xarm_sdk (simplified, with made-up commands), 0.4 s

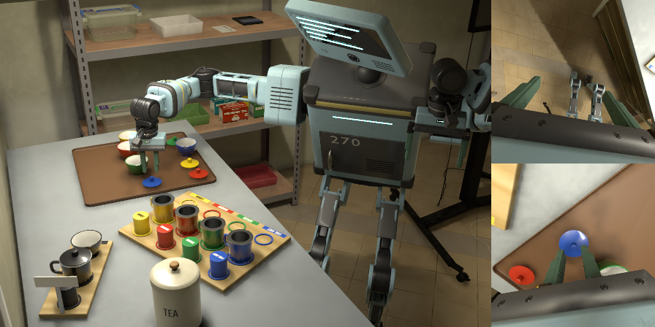R 286 -649 829, 0 -1 -100, 33 -94 1, 28. L 391 202 1058, 0 0 -100, 0 -100 0, 110. Base. Camera 1640 151 1654, -84 -29 -46, -33 94 0
right.set_servo_cartesian([286.2, -649.2, 828.8, 179.6, 0.0, 19.4])
right.set_gripper_position(216)
left.set_servo_cartesian([391.1, 202.5, 1057.8, 180.0, 0.0, 0.0])
left.set_gripper_position(850)
base.move(0.0, 0.0, 0.0)

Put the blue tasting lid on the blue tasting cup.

right.set_servo_cartesian([282.6, -651.6, 826.4, 179.5, 0.3, 19.4])
left.set_servo_cartesian([391.7, 202.6, 1057.5, 180.0, 0.0, 0.0])
base.move(0.1, -0.3, 0.0)
